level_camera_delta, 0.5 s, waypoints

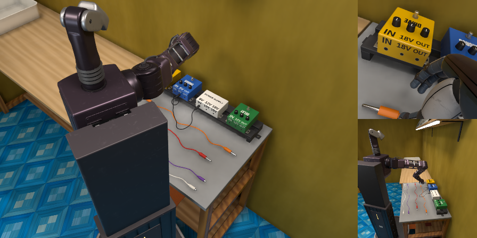R -128 1054 1163, -28 94 20, 78 10 62, 36, tips 13 15 105, 20 63 105, 5 64 105, -8 34 55, -18 33 50. Base. Camera 1136, 0 73 68, 100 0 0

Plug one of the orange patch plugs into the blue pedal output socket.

R481541505493474478480t499505500i500496500m500494500r500500500l501501500
